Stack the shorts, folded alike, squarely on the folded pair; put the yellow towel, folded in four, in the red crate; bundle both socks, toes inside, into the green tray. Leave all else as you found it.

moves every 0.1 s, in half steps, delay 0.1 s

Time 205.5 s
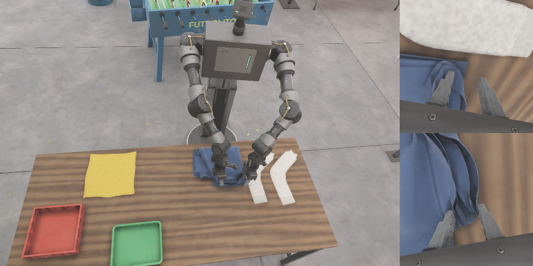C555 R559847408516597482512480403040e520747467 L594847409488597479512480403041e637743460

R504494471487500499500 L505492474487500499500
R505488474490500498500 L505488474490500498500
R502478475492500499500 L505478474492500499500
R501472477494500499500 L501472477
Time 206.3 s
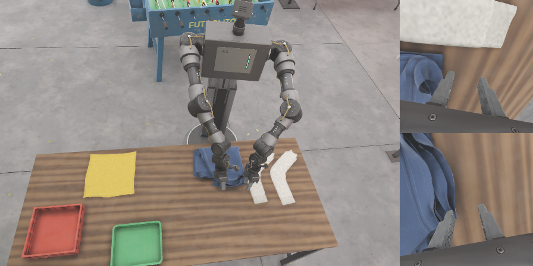C555 R560841399517594471512469406040e521745467 L595841400490594468512469405041e637740460

hold
R495490502500500500504 L503492503498500499503
R490474502500500500515 L510480507498500499511e520474498
R481450505 L519462510
R473436508500500500525 L524450515500500500510
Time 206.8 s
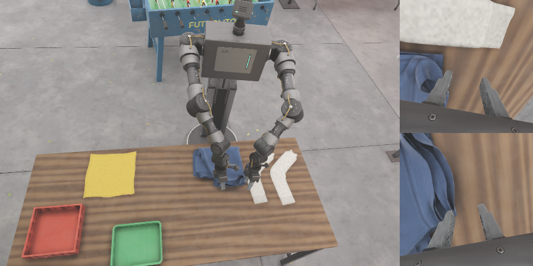C555 R559839399517594471512469406040e518743465 L596839401490594468512469406052e639738459

R459432515504500502500 L530442517502500501500
R449438522507500503509 L533440520504500500509
R440446529511500505500 L536444528510500498500
R431456534514500508508e446446499 L539450536515500495509
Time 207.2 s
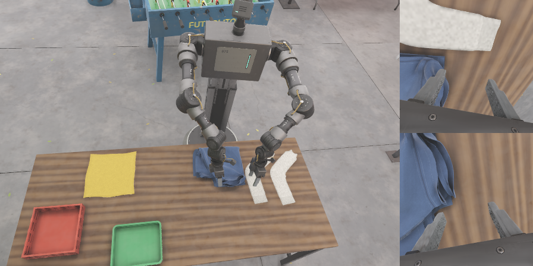C555 R551825402516595473512471405074e504731462 L602828404490594468512469406071e649728459

R428458537516502509500 L540452539517498496500
R428456537516502509509 L539454541517498496509
R430456537514500508500 L541454541518500494500e527452507
R428456537514500508508 L541452541518500494509
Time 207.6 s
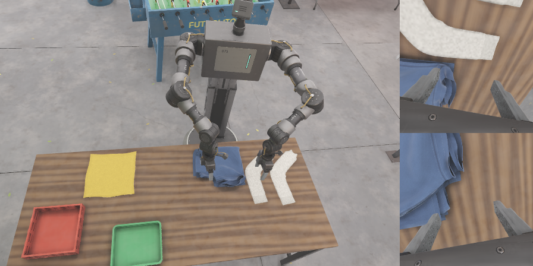C555 R539817408511597481513479403089e492720462 L610819411492597477512478403086e657719460

R425458538516502509500 L541452541518498494500
R425458538516502509508 L541452541518498494509
R431458536516500509500 L540452539518498494500
R436460534514500508500 L537458535518500494503
